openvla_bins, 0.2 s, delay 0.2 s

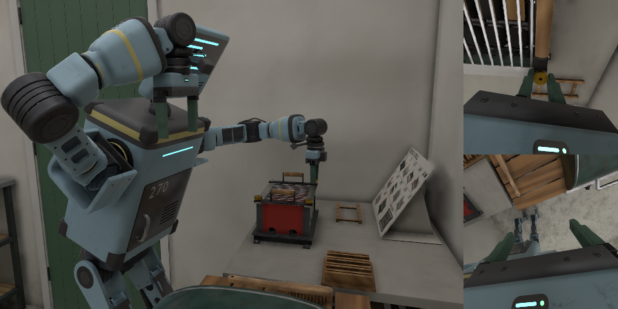R -117 -55 827, 2 98 18, -41 17 -90, 110. L 331 99 1500, 1 98 17, 44 -16 89, 27. Base. Camera 532, -2 -98 -18

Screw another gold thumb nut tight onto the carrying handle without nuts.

128 128 128 128 128 128 255 128 128 128 127 56 115 96 128 128 128
